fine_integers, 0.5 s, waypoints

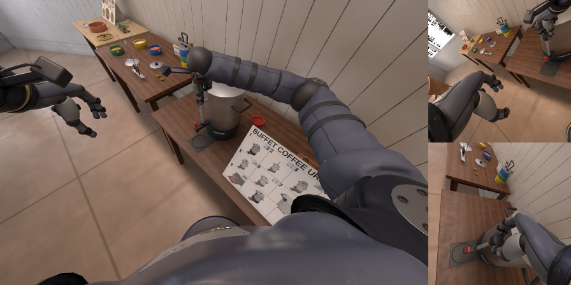R 605 -96 1040, 0 0 -100, 98 -21 0, 24, tips 14 27 125, 25 66 125, 7 66 125, -10 41 56, -22 41 51. L 430 200 1163, 0 0 -100, -99 11 0, 47, tips 15 -16 125, 24 -78 126, 6 -78 126, -10 -40 66, -21 -39 59. Base. Camera 118 -19 1428, 54 -15 -83, -27 -96 0
60507,-9648,103998,-24437,-19727,22,2391,1408,2665,12465,2456,6558,12518,650,6554,12528,-980,4143,5637,-2206,4117,5122,42990,20017,116251,21005,-23355,52,4685,1494,-1587,12460,2414,-7765,12587,631,-7780,12568,-999,-3976,6624,-2134,-3858,5913,0,0,0

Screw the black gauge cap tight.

60555,-9655,103913,-16527,-26700,-42,3140,1391,2332,12488,2457,6867,12516,639,6982,12537,-1001,4118,5653,-2192,4068,5210,43022,19979,116233,21003,-23354,43,4682,1502,-1559,12458,2373,-7807,12585,627,-7827,12566,-1001,-3978,6640,-2108,-3859,5914,3,0,-3
